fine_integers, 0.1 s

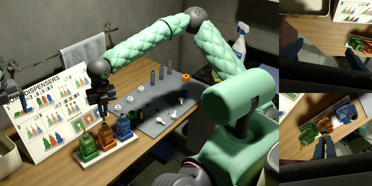R 531 228 1022, 0 0 -100, -28 -96 0, 7. L 598 558 1137, 0 0 -100, 0 -100 0, 110. Camera -268 643 1776, 64 -48 -59, -61 -80 -1
53067,22755,102194,31094,-4397,8,663,59788,55766,113726,31413,18,-33,11000

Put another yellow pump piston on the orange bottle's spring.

53128,22774,101837,31093,-4404,5,424,59801,55722,113735,31428,26,-31,11000
